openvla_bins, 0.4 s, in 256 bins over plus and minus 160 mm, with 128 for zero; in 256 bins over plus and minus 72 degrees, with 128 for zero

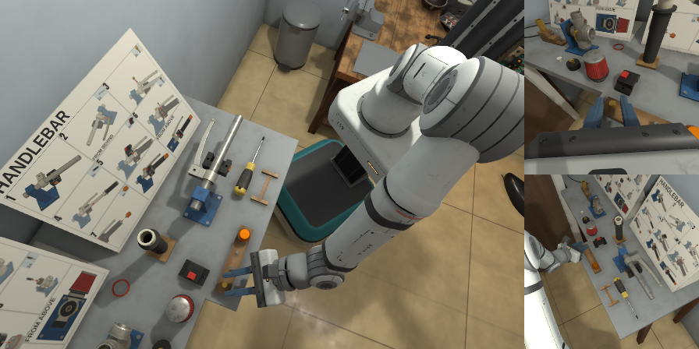R -74 250 643, -89 29 36, -16 -92 35, 28. Camera 745, 13 -38 -92

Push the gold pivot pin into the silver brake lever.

122 131 133 128 128 128 64
